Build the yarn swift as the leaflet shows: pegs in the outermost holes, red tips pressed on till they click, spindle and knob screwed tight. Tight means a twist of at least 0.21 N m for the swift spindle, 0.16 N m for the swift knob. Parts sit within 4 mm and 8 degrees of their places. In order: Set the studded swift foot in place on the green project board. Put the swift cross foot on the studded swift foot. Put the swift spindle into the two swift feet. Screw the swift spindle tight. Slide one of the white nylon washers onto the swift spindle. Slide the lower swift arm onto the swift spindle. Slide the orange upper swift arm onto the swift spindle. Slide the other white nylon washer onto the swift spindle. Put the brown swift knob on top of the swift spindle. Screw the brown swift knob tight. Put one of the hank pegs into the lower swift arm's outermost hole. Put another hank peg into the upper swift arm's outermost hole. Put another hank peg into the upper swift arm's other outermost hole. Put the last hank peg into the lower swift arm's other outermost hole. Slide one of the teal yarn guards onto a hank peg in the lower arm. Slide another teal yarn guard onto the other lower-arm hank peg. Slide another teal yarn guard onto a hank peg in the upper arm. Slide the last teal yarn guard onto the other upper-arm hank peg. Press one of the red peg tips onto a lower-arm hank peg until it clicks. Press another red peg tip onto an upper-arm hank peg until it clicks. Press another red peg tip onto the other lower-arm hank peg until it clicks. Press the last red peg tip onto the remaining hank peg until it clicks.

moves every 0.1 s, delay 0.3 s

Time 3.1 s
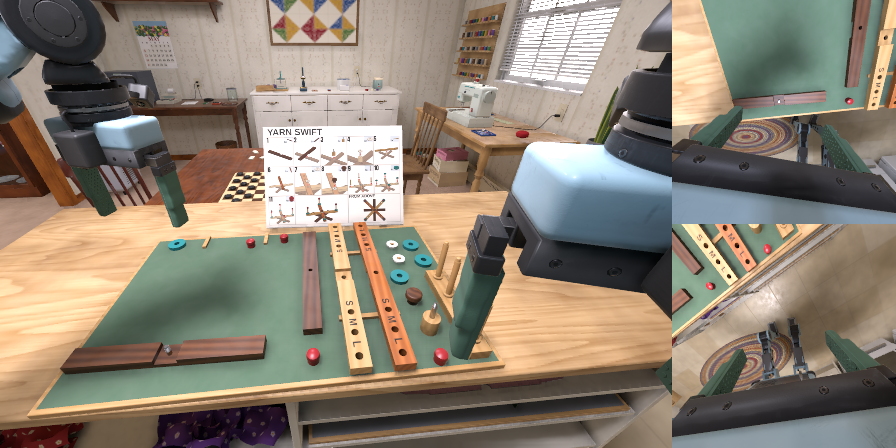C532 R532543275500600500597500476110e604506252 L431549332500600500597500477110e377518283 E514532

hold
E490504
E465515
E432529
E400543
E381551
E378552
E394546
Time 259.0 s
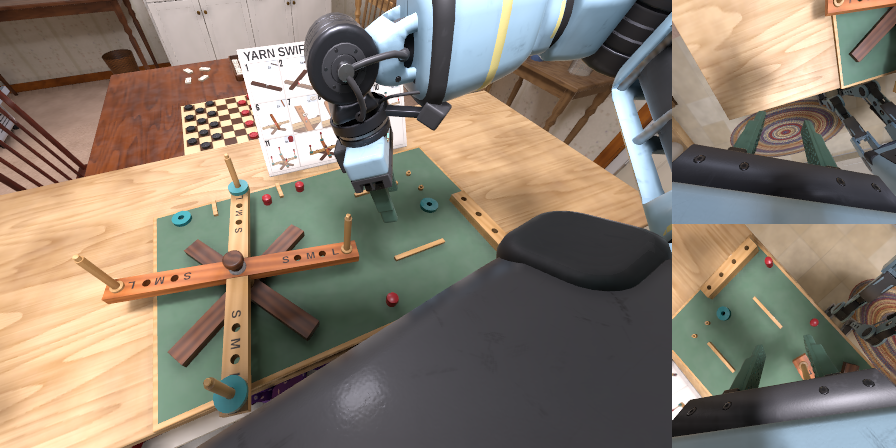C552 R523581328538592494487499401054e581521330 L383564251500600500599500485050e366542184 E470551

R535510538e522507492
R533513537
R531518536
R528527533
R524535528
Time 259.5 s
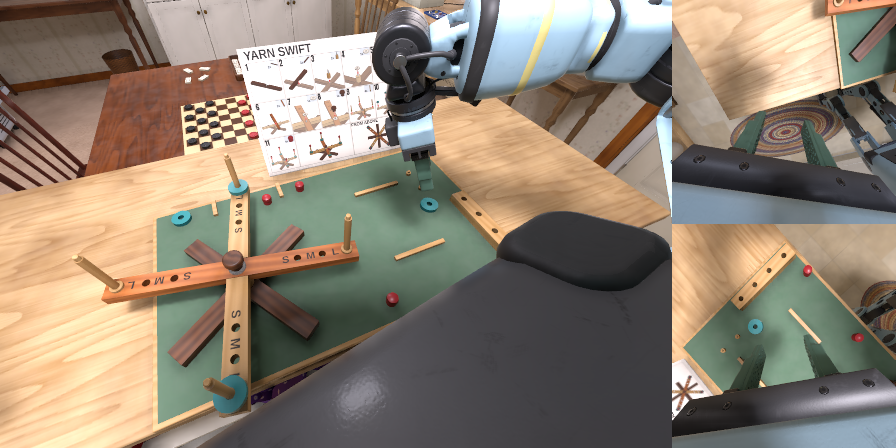C552 R541586349537593495487500401054e595527326 L382564251500600500599500485050e366542184 E470551

R515543518
R507547509
R502541504
R500531501
R499517500
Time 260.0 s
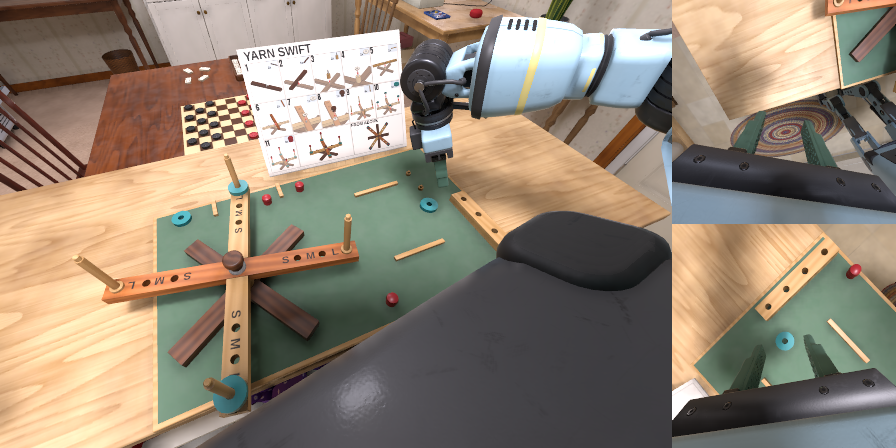C552 R554604363537593495487500401054e597535327 L382564251500600500599500485050e366542184 E470551

hold
hold
hold
hold
R500511500
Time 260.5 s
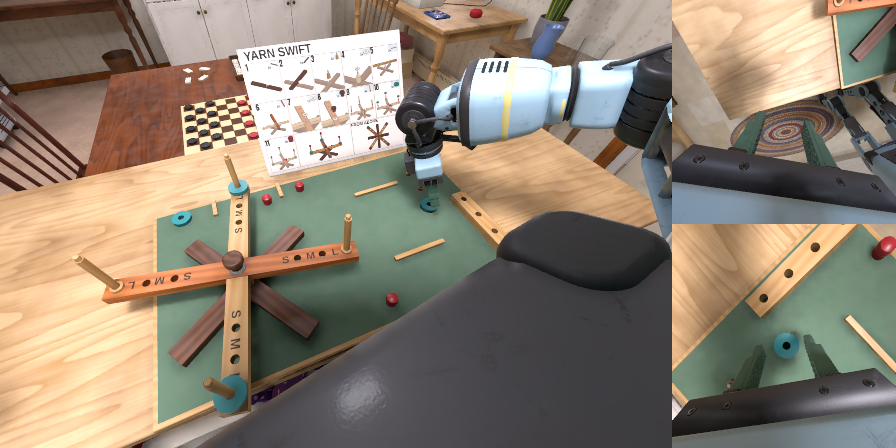C552 R554615364537593495487500401054e596538327 L382564251500600500599500485050e366542184 E470551

R500521499500499501500
R500522499
R500516500
R500508500
hold
hold
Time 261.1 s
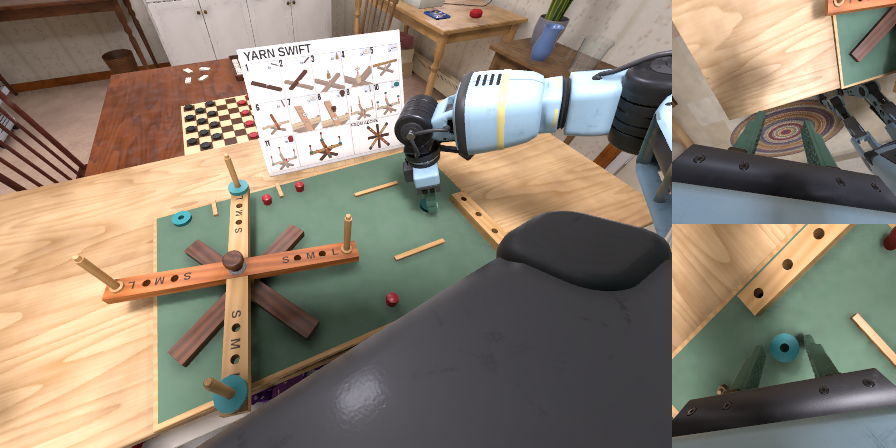C552 R554623364536593495488500401054e595541328 L382564251500600500599500485050e366542184 E470551

R500500500
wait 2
R500500500499500500493
hold
R500500500500500500493
hold
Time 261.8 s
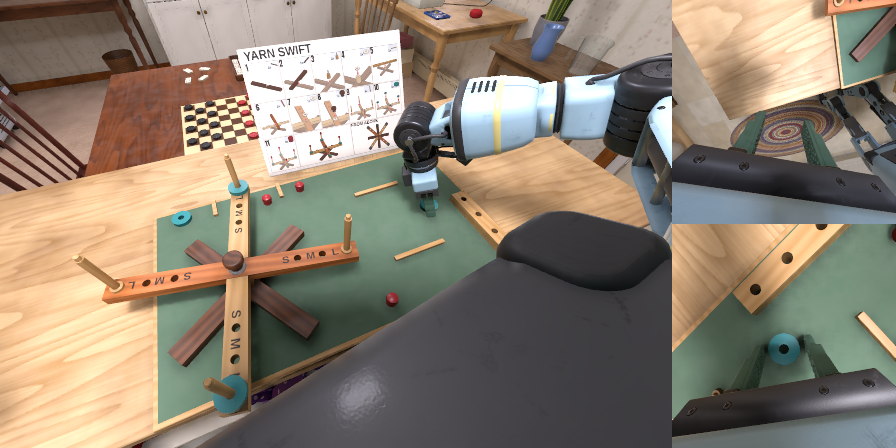C552 R554624364536593495488500401047e594542328 L382564251500600500599500485050e366542184 E470551

R500500500500500500493
hold
hold
hold
R500500500500500500493
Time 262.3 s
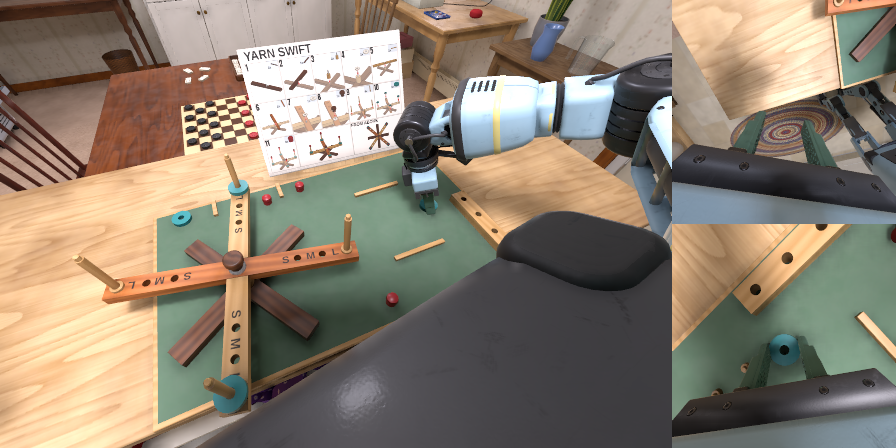C552 R554624364536593495488499401038e594542328 L382564251500600500599500485050e366542184 E470551

R500500500500500500504
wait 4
R498489498500500501500
R494476495501500502500
R485466487501500504500
R477463480501501506500e506484496
R472463476500501506500e502485498
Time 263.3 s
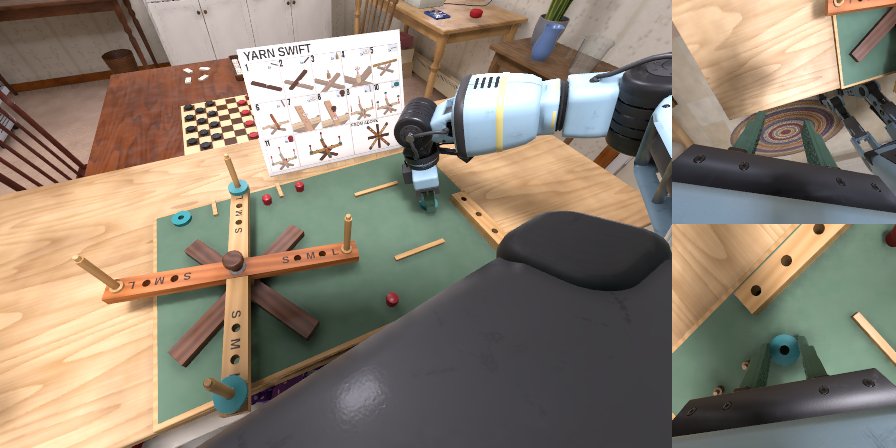C552 R553619363535594496488500401038e596540327 L382564251500600500599500485050e366542184 E470551

R469464474500500507500e500488499
R469466473500500507500
R469466473501500507500
R468467473501500506500
R468466473500500506500
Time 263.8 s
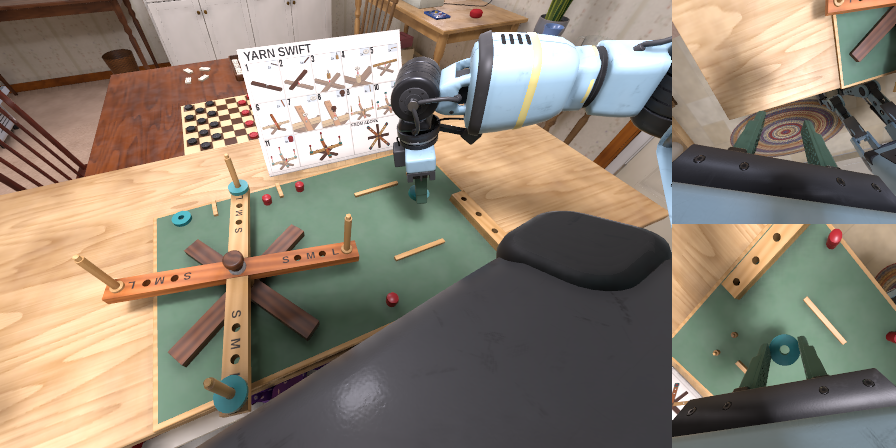C552 R538599350523597497487500401038e598533326 L382564251500600500599500485050e366542184 E470551

R468466472500500507500e487484503
R468467472501500507500e487480502
R468467473501500507500e484482503
R468467472500500507500e482483503
R467469472500500507500
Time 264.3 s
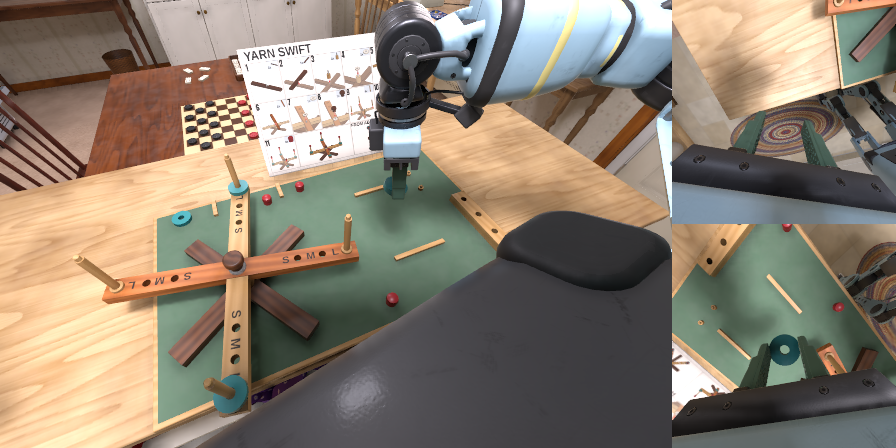C552 R521580335511599499487501401038e592524327 L382564251500600500599500485050e366542184 E470551

R468476472500500506500
R476491479500500505500
R486507488500500503500
R494509496
R499504499500500501500
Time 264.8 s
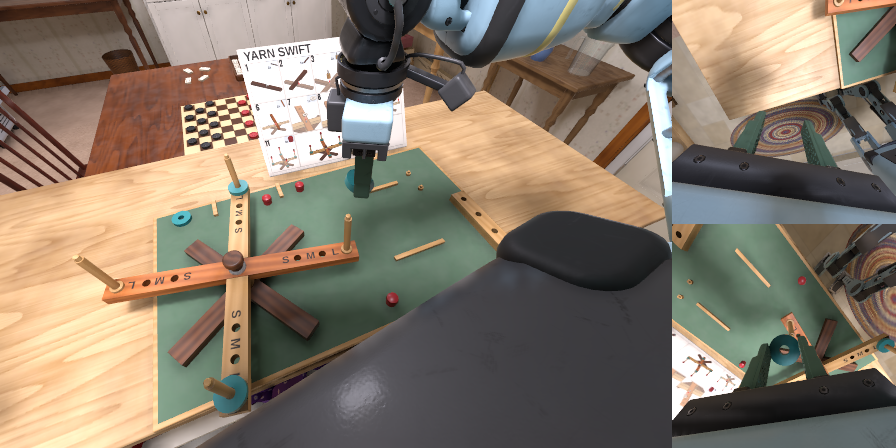C552 R504567320500600500487500401038e582517329 L383564251500600500599500485050e367542184 E470551

R500501500
hold
hold
hold
hold
R502507502
